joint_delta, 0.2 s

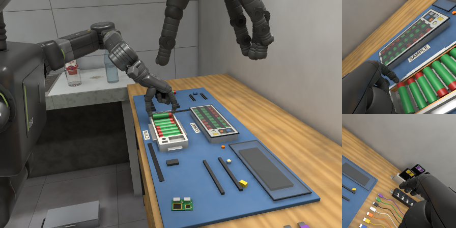R joints 149 67 -92 103 -83 97 -144, 445 -340 338, 0 0 -100, 100 0 0, 96, tips 15 -12 123, 21 106 124, 4 106 125, -13 107 122, -28 104 102. L joints 111 49 -100 132 56 -81 88, 454 144 50, 0 0 -100, -100 0 0, 43, tips 15 -8 124, 14 -87 125, 6 -45 63, -10 -42 56, -22 -42 50. Torso joints 169. Base. Camera 330 -665 407, 17 90 -41, 98 -21 -5

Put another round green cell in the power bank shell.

Rt500500500 L507538505495512517458505t500506500i500496500m500500502r500501501l500500500 B500500500
